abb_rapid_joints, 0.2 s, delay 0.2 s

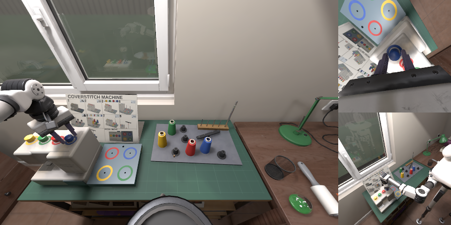R joints -101 110 90 93 70 89 -52, 563 421 245, 0 -1 -100, -86 50 -1, 36. Torso joints 621. Base. Head 0 42. Camera 254 0 659, 74 0 -67, 0 -100 0
MoveAbsJ [-100.9,109.7,89.9,93.2,70.0,88.9,-51.8], vmax, fine, tool0;
g_MoveTo 36.1;
Set_torso [620.9];
Set_base [0.0,0.0,0.0];
Set_head [0.0,41.9];

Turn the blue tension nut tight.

MoveAbsJ [-100.8,110.3,90.5,93.0,69.4,88.5,-102.0], vmax, fine, tool0;
Set_base [-0.2,-0.2,0.0];
